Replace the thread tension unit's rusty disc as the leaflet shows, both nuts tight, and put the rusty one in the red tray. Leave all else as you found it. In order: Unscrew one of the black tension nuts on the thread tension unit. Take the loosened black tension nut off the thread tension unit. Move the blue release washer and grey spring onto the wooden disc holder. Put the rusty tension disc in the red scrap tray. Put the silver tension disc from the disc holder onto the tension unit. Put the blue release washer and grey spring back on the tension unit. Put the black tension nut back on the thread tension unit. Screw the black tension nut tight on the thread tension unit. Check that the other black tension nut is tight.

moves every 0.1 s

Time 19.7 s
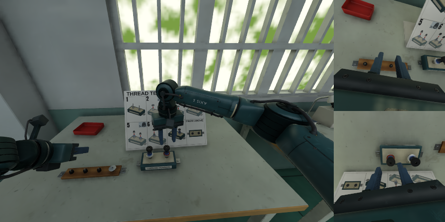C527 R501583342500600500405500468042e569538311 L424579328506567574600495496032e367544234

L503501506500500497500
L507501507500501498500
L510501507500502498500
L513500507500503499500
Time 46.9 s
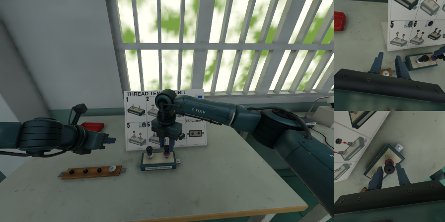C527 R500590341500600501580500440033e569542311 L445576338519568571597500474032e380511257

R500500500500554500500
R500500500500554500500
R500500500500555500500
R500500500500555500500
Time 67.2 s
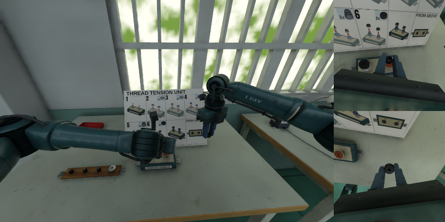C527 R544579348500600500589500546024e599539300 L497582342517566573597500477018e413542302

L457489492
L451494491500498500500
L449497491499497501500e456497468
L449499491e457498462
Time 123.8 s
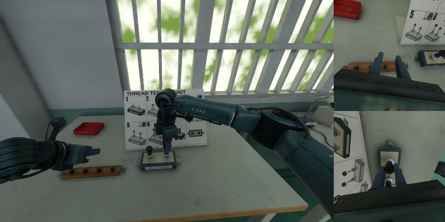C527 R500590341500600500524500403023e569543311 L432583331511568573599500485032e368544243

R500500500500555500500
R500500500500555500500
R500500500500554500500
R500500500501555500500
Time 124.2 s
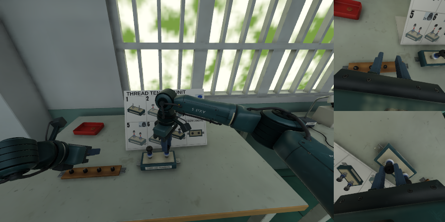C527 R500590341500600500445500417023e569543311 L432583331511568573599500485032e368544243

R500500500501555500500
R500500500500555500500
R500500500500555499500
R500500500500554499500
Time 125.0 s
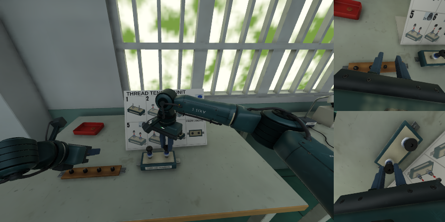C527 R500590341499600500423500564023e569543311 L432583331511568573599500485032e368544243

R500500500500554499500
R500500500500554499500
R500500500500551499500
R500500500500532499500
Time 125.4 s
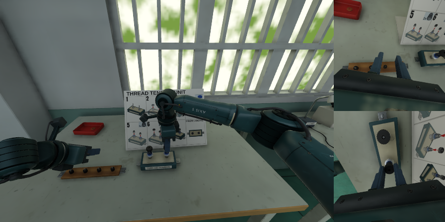C527 R500590341499600500493500600023e569543311 L432583331511568573599500485032e368544243

hold
hold
R500500500500500500500
hold
R500500500500498500510
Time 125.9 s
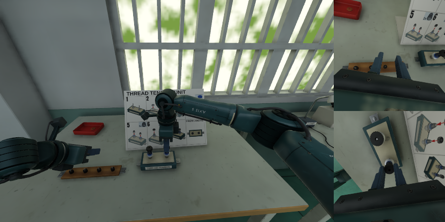C527 R500590341500600500502500600023e569543311 L432583331511568573599500485032e368544243

R500500500500488500500
R500500500500475500500
R500500500500461500500
R500500500500451500500
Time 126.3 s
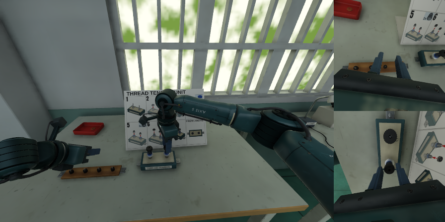C527 R500590341500600500458500591033e569543311 L432583331511568573599500485032e368544243

R500500500500446500500
R500500500500445500500
R500500500500446500500
R500500500500446500500
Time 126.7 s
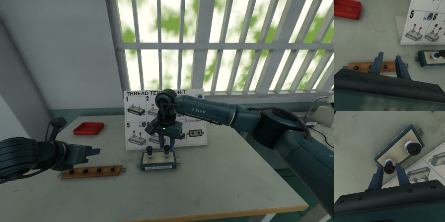C527 R500590341500600500405500530033e569543311 L432583331511568573599500485032e368544243

R500500500500445500500
R500500500500445500500
R500500500500445500500
R500500500500445500500
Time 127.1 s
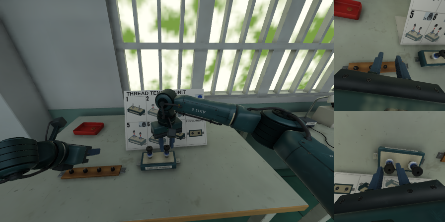C527 R500590341500600500414500449033e569543311 L432583331511568573599500485032e368544243

R500500500500446500500
R500500500500445500500
R500500500500445500500
R500500500500445500500
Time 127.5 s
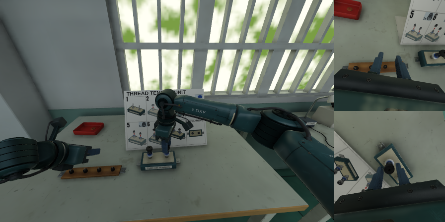C527 R500590341500600501480500402033e569543311 L432583331511568573599500485032e368544243

R500500500499446500500
R500500500499446500500
R500500500500445500500
R500500500500445500500
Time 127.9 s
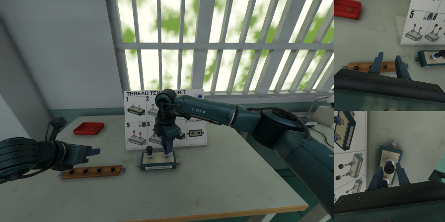C527 R500590341500600500559500420033e569543311 L432583331511568573599500485032e368544243

R500500500500445500500
R500500500500446500500
R500500500500445500500
R500500500500445500500
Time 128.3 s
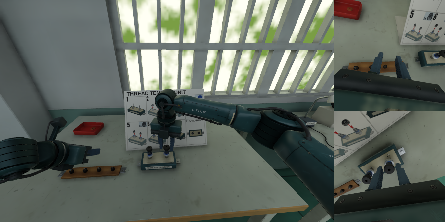C527 R500590341500600500600500490033e569543311 L432583331511568573599500485032e368544243

R500500500499446500500
R500500500499449500500
R500500500500468500500
hold
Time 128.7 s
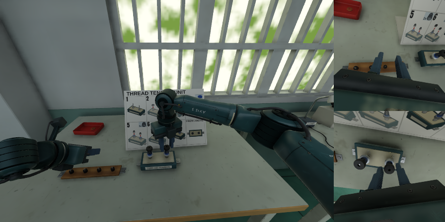C527 R500590341500600500588500548033e569543311 L432583331511568573599500485032e368544243

R500500500
R500500500500500500500
hold
R500500500500502500483
R500500500500512500500
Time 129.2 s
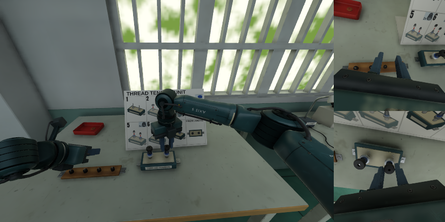C527 R500590341500600500589500545025e569543311 L432583331511568573599500485032e368544243

R500500500500525500500
R500500500500539500500
R500500500500549500500
R500500500500554500500
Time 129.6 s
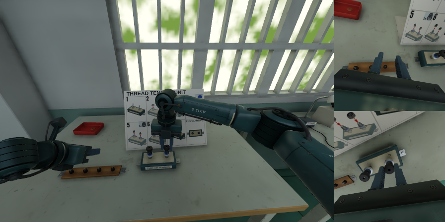C527 R500590341500600500599500484025e569543311 L432583331511568573599500485032e368544243

R500500500500555500500
R500500500500555500500
R500500500500555500500
R500500500500555499500
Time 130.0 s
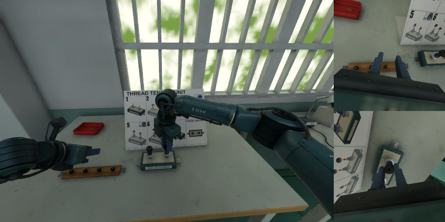C527 R500590341499600500553500415025e569543311 L432583331511568573599500485032e368544243

R500500500500555499500
R500500500500554500500
R500500500500554500500
R500500500500555500500
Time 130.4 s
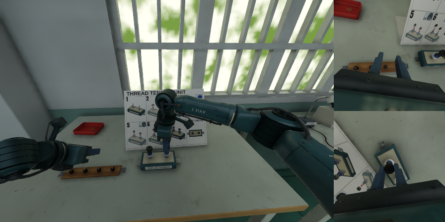C527 R500590341500600500473500404025e569543311 L432583331511568573599500485032e368544243

R500500500500555500500
R500500500500554499500
R500500500500555499500
R500500500501555500500
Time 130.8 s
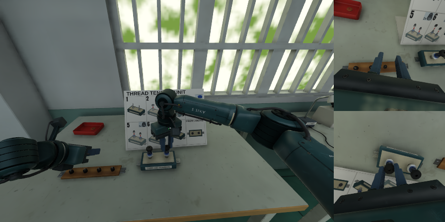C527 R500590341500600500410500456025e569543311 L432583331511568573599500485032e368544243

R500500500501554499500
R500500500500554499500
R500500500500555500500
R500500500500555500500
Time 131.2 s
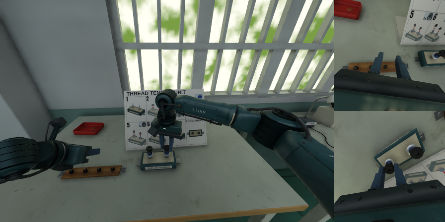C527 R500590341500600500407499536025e569543311 L432583331511568573599500485032e368544243

R500500500500555499500
R500500500500555499500
R500500500500555500500
R500500500500554500500
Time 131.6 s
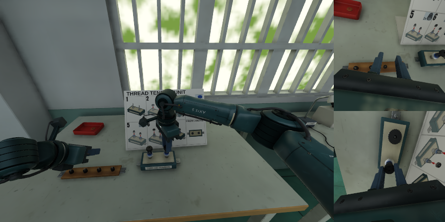C527 R500590341500600500465500594025e569543311 L432583331511568573599500485032e368544243

R500500500500551500500
R500500500500532500500
hold
hold
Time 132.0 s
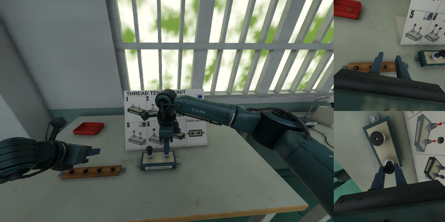C527 R500590341500600500502500600025e569543311 L432583331511568573599500485032e368544243

R500500500500500500500
hold
R500500500500498500510
R500500500500488500509
R500500500500475500500
R500500500500461500500
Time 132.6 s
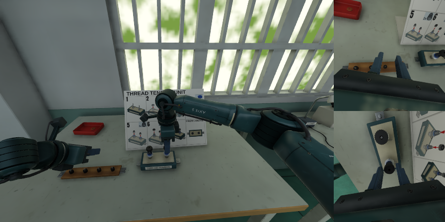C527 R500590341500600500483500599034e569543311 L432583331511568573599500485032e368544243

R500500500500451500500
R500500500500446500500
R500500500500445500500
R500500500500445500500
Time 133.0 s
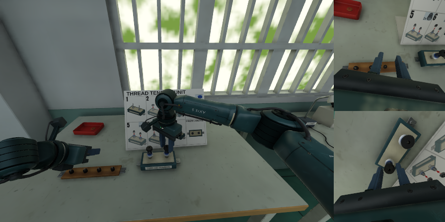C527 R500590341500600500418500558034e569543311 L432583331511568573599500485032e368544243

R500500500500445500500
R500500500500445500500
R500500500500445500500
R500500500500445500500
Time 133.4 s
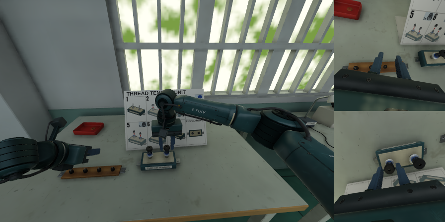C527 R500590341500600500403500477034e569543311 L432583331511568573599500485032e368544243

R500500500500446500500
R500500500500446500500
R500500500499445500500
R500500500499445500500
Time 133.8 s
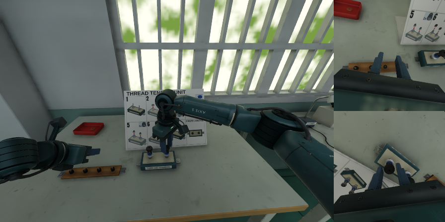C527 R501590341500600500451500413034e569543311 L432583331511568573599500485032e368544243

R500500500500446500500
R500500500500446500500
R500500500500445500500
R500500500500445500500
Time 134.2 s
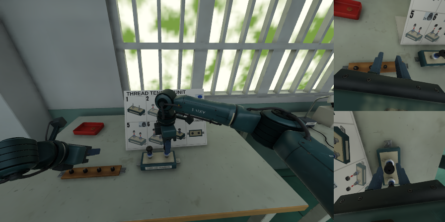C527 R500590341500600500532500405034e569543311 L432583331511568573599500485032e368544243

R500500500500446500500
R500500500499446500500
R500500500499445500500
R500500500500445500500
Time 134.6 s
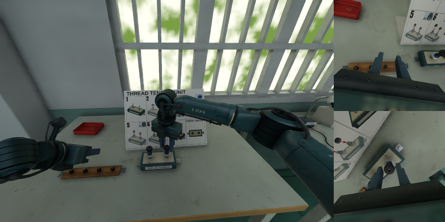C527 R500590341500600500592500460034e569543311 L432583331511568573599500485032e368544243

R500500500500445500500
R500500500500445500500
R500500500499449500500
R500500500499469500500
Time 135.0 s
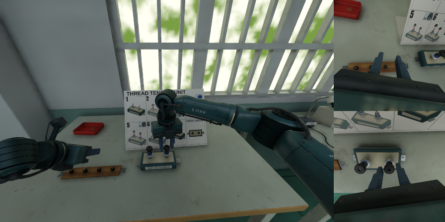C527 R501590341500600500592500540034e569543311 L432583331511568573599500485032e368544243

R499500500500489500500
hold
hold
R500500500500506500475
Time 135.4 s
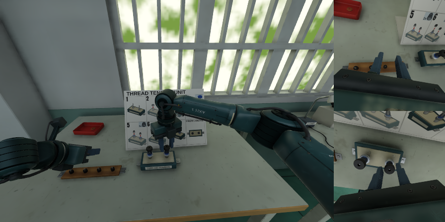C527 R500590341500600500588500548034e569543311 L432583331511568573599500485032e368544243

R500500500500513500500
R500500500500528500500
R500500500500544500500
R500500500500551500500
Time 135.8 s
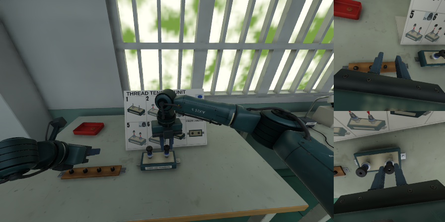C527 R500590341500600500600500509024e569543311 L432583331511568573599500485032e368544243

R500500500500551500500
R500500500500551500500
R500500500501552500500
R500500500501552500500
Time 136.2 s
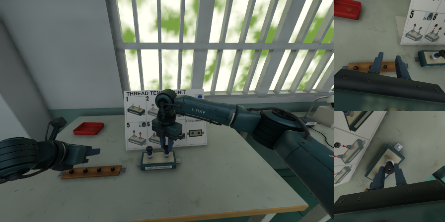C527 R500590341500600500576500435024e569543311 L432583331511568573599500485032e368544243

R500500500500551500500
R500501500500551500500
R500501500500552500500
R500501500500552500500
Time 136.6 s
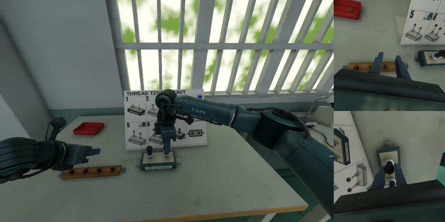C527 R500590341500600500508500400024e569543311 L432583331511568573599500485032e368544243

R500501500500551500500
R500501500500551500500
R500501500500552499500
R500501500500552499500
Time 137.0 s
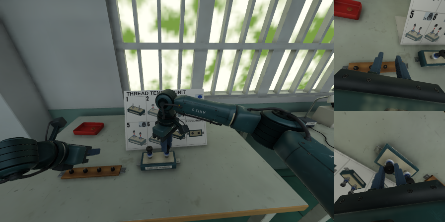C527 R500590341500600500435500424024e569543311 L432583331511568573599500485032e368544243

R500501500500552500500
R500501500501551500500
R500501500501551500500
R500501500500552499500
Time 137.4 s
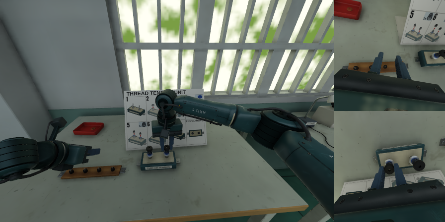C527 R500590341499600500400499492024e569543311 L432583331511568573599500485032e368544243

R500501500500549499500
R500501500500538500500
R500501500500525500500
R500501500500519499500
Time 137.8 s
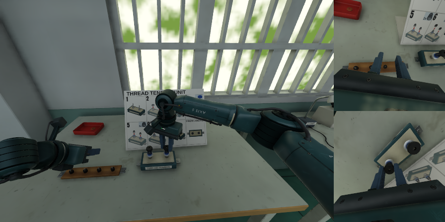C527 R500591341500600500412499548024e569543311 L432583331511568573599500485032e368544243

R500501500500518500500
R500501500500518500500
R500501500500518500500
R500501500500518500500
